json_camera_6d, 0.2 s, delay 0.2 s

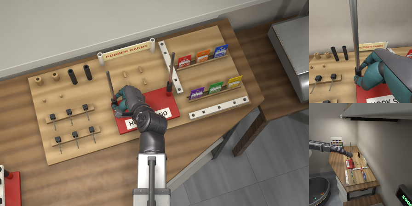R -129 -4 1313, -62 21 75, 13 -92 36, 1, tips 15 33 122, 16 64 122, 7 32 71, -8 28 65, -17 31 57. Camera 1324, 1 -37 -93
{"arm": {"position": [-0.129, -0.004, 1.313], "rotation": [-0.773, -0.322, -0.547, 0.126, -0.923, 0.365], "gripper": 0.001, "thumb": [0.015, 0.033, 0.122], "index": [0.016, 0.064, 0.122], "middle": [0.007, 0.032, 0.071], "ring": [-0.008, 0.028, 0.065], "little": [-0.017, 0.031, 0.057]}}

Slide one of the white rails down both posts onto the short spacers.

{"arm": {"position": [-0.129, -0.004, 1.313], "rotation": [-0.772, -0.322, -0.547, 0.126, -0.923, 0.365], "gripper": 0.012, "thumb": [0.015, 0.025, 0.122], "index": [0.015, 0.071, 0.122], "middle": [0.006, 0.034, 0.081], "ring": [-0.008, 0.029, 0.071], "little": [-0.018, 0.031, 0.064]}}
